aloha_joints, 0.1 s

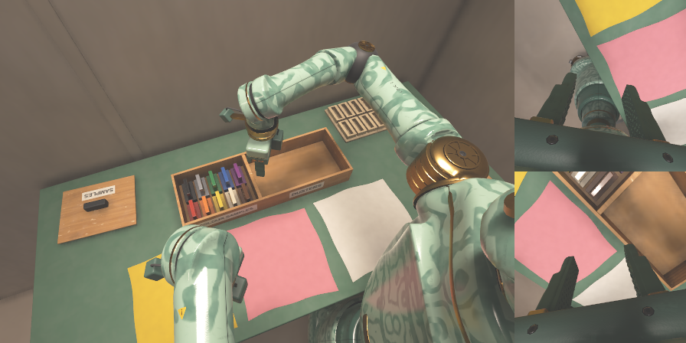R joints 100 70 -81 118 141 -126 99, 404 -336 269, 0 -1 -100, -12 -99 1, 53. L joints 120 8 -99 87 146 -104 94, 446 -16 314, 0 0 -100, -25 -97 0, 52. Torso joints 348. Base. Camera 356 78 870, 8 -54 -84, -99 -9 -4
[2.097, 0.143, -1.729, 1.514, 2.555, -1.818, 1.647, 0.48, 1.753, 1.223, -1.417, 2.051, 2.458, -2.193, 1.735, 0.48, 0.348, 0.000, 0.000, 0.000]

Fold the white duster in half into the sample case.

[2.055, 0.178, -1.718, 1.605, 2.501, -1.801, 1.585, 0.48, 1.700, 1.216, -1.399, 2.117, 2.412, -2.151, 1.629, 0.48, 0.348, 0.000, 0.000, 0.000]
